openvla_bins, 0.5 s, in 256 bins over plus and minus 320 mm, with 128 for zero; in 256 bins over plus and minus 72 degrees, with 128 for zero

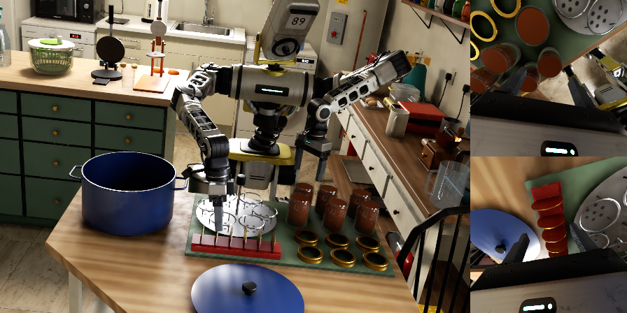R -44 174 1412, 3 96 29, -1 -29 96, 82. L 233 48 1642, -11 91 39, -63 -37 68, 83. Base. Camera 817, 12 -91 -39

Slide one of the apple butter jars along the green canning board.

128 128 128 128 128 128 190 128 131 129 128 128 128 192 128 128 128
